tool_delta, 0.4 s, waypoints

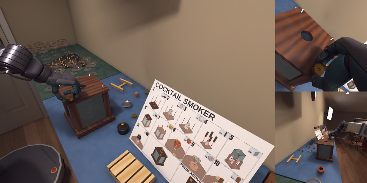R -284 376 523, 1 100 0, 75 -1 67, 34, tips 15 23 122, 24 72 123, 6 72 123, -9 31 79, -18 32 70. Base. Camera 1457, -1 56 83, 100 2 0

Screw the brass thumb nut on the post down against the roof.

R499499500500500500490t500504500i500496500m500493500r500500500l500500500 B500500500
